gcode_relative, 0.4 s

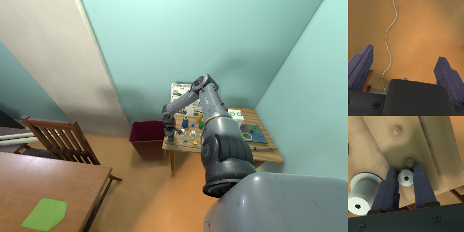R 225 -626 22, -7 2 -100, 31 95 0, 25. L 463 -7 9, 0 0 -100, 0 -100 0, 94. Base. Head -86 44. Camera 166 -82 799, 5 -72 -69, -100 -7 0

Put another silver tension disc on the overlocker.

T1 G91 G1 X-4.7 Y-2.2 Z26.7 A0.0 B0.0 C0.5 S0.0
